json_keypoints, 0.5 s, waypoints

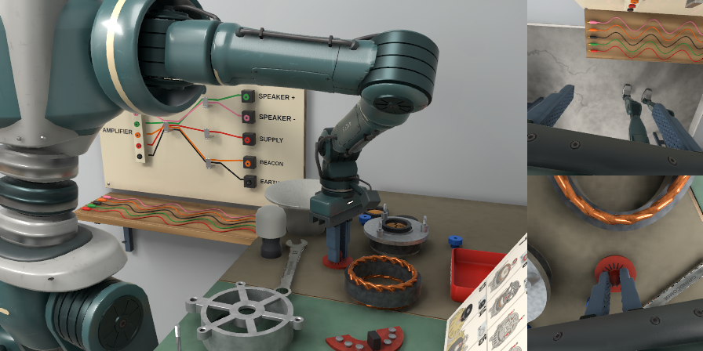R 324 -373 23, 1 -1 -100, -96 26 -1, 15. L 442 372 250, 0 0 -100, 0 -100 0, 110. Base. Camera -543 -737 481, 81 49 -31, 51 -86 -2
{"right": {"points": [323.8, -371.8, 142.7, 341.2, -377.4, 22.8, 307.6, -368.2, 22.6]}, "left": {"points": [442.4, 371.9, 370.4, 442.3, 306.9, 250.4, 442.3, 436.9, 250.4]}, "base": [0.0, 0.0, 0.000]}

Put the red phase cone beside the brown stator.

{"right": {"points": [324.2, -371.9, 142.7, 347.8, -379.1, 22.8, 301.7, -366.5, 22.5]}, "left": {"points": [442.4, 371.8, 370.9, 442.4, 306.8, 250.9, 442.4, 436.8, 250.9]}}
